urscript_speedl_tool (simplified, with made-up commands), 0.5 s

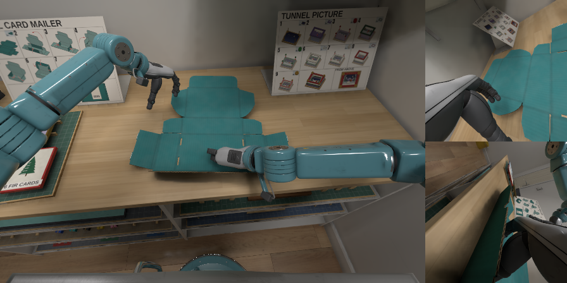R 50 520 307, 6 85 53, -98 -6 20, 79, tips 13 -1 124, 18 94 126, 4 93 125. L -151 427 496, 2 100 -4, -64 -2 -77, 93, tips 13 31 114, 21 -73 125, 4 -80 125. Base. Head 0 54. Camera 535, 0 81 58, 100 0 0

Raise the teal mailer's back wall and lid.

right: speedl(in_tool([0.000, 0.000, 0.000, 0.00, 0.00, 0.00]), a=5)
right: rq_move(56)
right: set_thumb([0.000, 0.003, 0.000])
right: set_index([0.000, -0.003, 0.000])
right: set_middle([0.000, -0.002, 0.000])
left: speedl(in_tool([-0.136, -0.080, 0.092, 0.13, -0.07, -0.67]), a=5)
left: rq_move(9)
left: set_thumb([0.000, 0.000, 0.000])
left: set_index([0.000, 0.000, 0.000])
left: set_middle([0.000, 0.000, 0.000])
set_base([0.000, 0.000, 0.000])
set_head([0.00, 0.00])
